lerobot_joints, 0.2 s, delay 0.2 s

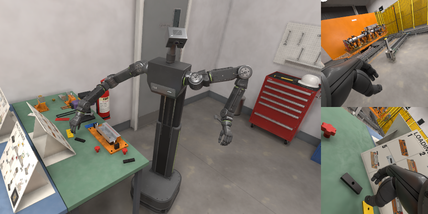R joints 3 57 -18 75 61 -32 -18, 473 -507 82, 3 -17 -98, 98 18 0, 39, tips 12 14 105, 20 65 106, 5 65 105, -8 34 55, -18 33 50. L joints 50 126 -125 129 108 35 1, 188 480 224, 37 -16 -91, -76 -61 -20, 18, tips 12 -24 105, 17 -55 105, 3 -54 105, -10 -55 102, -23 -56 92. Torso joints 933. Base. Camera 1304 507 1009, -80 -35 -49, -44 89 10
{"right_j1.pos": 3.2, "right_j2.pos": 57.1, "right_j3.pos": -17.8, "right_j4.pos": 74.5, "right_j5.pos": 61.4, "right_j6.pos": -32.1, "right_j7.pos": -18.3, "right_grip.pos": 48, "right_thumb_x.pos": 12.5, "right_thumb_y.pos": 13.7, "right_thumb_z.pos": 104.5, "right_index_x.pos": 20.0, "right_index_y.pos": 65.0, "right_index_z.pos": 105.8, "right_middle_x.pos": 4.9, "right_middle_y.pos": 65.1, "right_middle_z.pos": 105.5, "right_ring_x.pos": -8.1, "right_ring_y.pos": 34.2, "right_ring_z.pos": 55.2, "right_little_x.pos": -17.7, "right_little_y.pos": 32.8, "right_little_z.pos": 49.7, "left_j1.pos": 50.4, "left_j2.pos": 126.1, "left_j3.pos": -125.3, "left_j4.pos": 129.1, "left_j5.pos": 108.2, "left_j6.pos": 34.9, "left_j7.pos": 0.6, "left_grip.pos": 22, "left_thumb_x.pos": 12.2, "left_thumb_y.pos": -24.0, "left_thumb_z.pos": 104.6, "left_index_x.pos": 17.5, "left_index_y.pos": -54.8, "left_index_z.pos": 105.2, "left_middle_x.pos": 3.0, "left_middle_y.pos": -54.4, "left_middle_z.pos": 105.1, "left_ring_x.pos": -10.5, "left_ring_y.pos": -55.0, "left_ring_z.pos": 102.0, "left_little_x.pos": -22.8, "left_little_y.pos": -56.2, "left_little_z.pos": 92.0, "t1.pos": 933.3, "forward.pos": 0.0, "left.pos": 0.0, "turn_left.pos": 0.0}

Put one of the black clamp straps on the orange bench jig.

{"right_j1.pos": 6.4, "right_j2.pos": 49.7, "right_j3.pos": -21.6, "right_j4.pos": 66.5, "right_j5.pos": 60.6, "right_j6.pos": -27.1, "right_j7.pos": -24.0, "right_grip.pos": 48, "right_thumb_x.pos": 12.6, "right_thumb_y.pos": 13.4, "right_thumb_z.pos": 104.5, "right_index_x.pos": 19.9, "right_index_y.pos": 65.1, "right_index_z.pos": 105.8, "right_middle_x.pos": 4.9, "right_middle_y.pos": 65.2, "right_middle_z.pos": 105.4, "right_ring_x.pos": -8.2, "right_ring_y.pos": 34.2, "right_ring_z.pos": 55.2, "right_little_x.pos": -17.5, "right_little_y.pos": 32.7, "right_little_z.pos": 49.7, "left_j1.pos": 50.5, "left_j2.pos": 126.1, "left_j3.pos": -125.3, "left_j4.pos": 129.1, "left_j5.pos": 108.1, "left_j6.pos": 34.9, "left_j7.pos": 0.6, "left_grip.pos": 23, "left_thumb_x.pos": 12.2, "left_thumb_y.pos": -24.1, "left_thumb_z.pos": 104.6, "left_index_x.pos": 17.4, "left_index_y.pos": -54.9, "left_index_z.pos": 105.8, "left_middle_x.pos": 3.0, "left_middle_y.pos": -54.3, "left_middle_z.pos": 105.1, "left_ring_x.pos": -10.4, "left_ring_y.pos": -55.3, "left_ring_z.pos": 102.0, "left_little_x.pos": -22.8, "left_little_y.pos": -56.3, "left_little_z.pos": 92.1, "t1.pos": 933.3, "forward.pos": 0.0, "left.pos": -0.2, "turn_left.pos": 0.0}
